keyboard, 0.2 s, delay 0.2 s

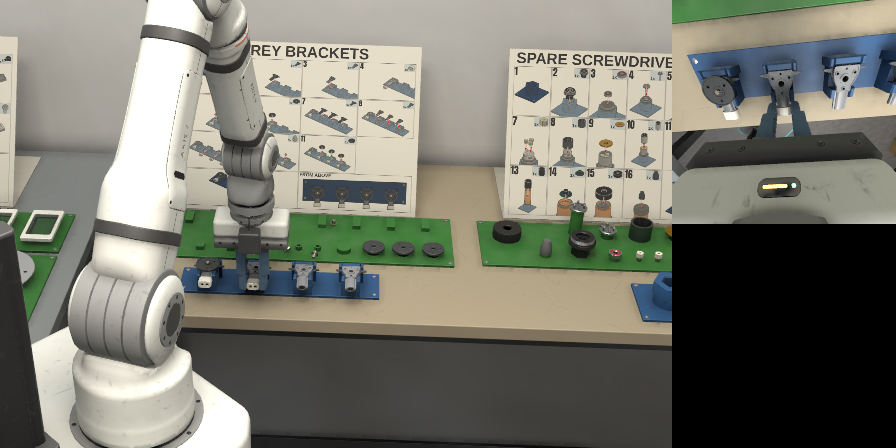R -108 991 1445, 0 100 0, 100 0 -4, 20. Base. Camera 1024, 1 52 85, 100 -2 0

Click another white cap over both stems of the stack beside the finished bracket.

> s1 x8
